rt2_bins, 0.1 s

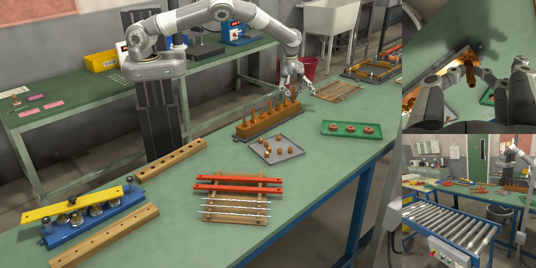R 77 710 106, 0 9 -100, 8 99 9, 9, tips 0 -17 174, 30 103 173, 0 15 177, -30 95 176. Base. Camera 1590 192 801, -87 2 -50, 7 99 -9

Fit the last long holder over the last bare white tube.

0 128 128 122 128 128 128 255 128 128 128 128 128 128 128 128 128 128 128 128 128 128 128
